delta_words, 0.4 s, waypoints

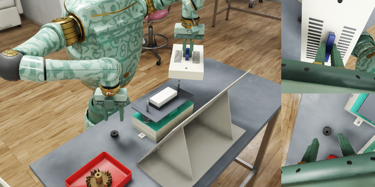R -118 644 753, 1 100 0, 99 -1 -10, 48. L 177 495 966, 0 100 0, -98 0 18, 13. Base. Camera 1536, -2 58 81, 100 3 0

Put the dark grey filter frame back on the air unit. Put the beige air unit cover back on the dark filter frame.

R left 6 down 35 near 6 ccw 5 L left 61 up 23 near 80 cw 18 close 13 B500500500
